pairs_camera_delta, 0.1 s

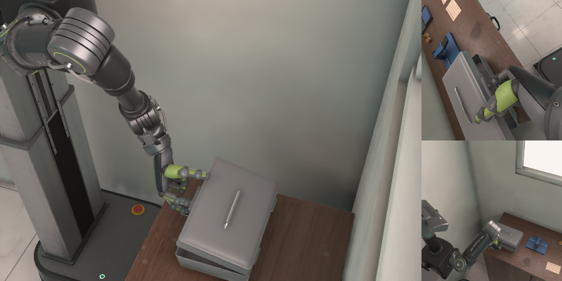R -39 125 1256, 88 47 0, -43 82 38, 70, tips 16 -7 112, 25 64 113, 6 95 114, -12 39 65, -24 38 60. Camera 1100, -2 -68 -73

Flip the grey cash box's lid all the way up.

position x=-3 y=+9 z=+2 rotation rx=-0.1 ry=+0.0 rz=+0.0 grip=-1 thumb thumb_x=+0 thumb_y=+0 thumb_z=+0 index index_x=-2 index_y=-3 index_z=+0 middle middle_x=+0 middle_y=+0 middle_z=+0 ring ring_x=+0 ring_y=+0 ring_z=-1 little little_x=+0 little_y=+0 little_z=+0
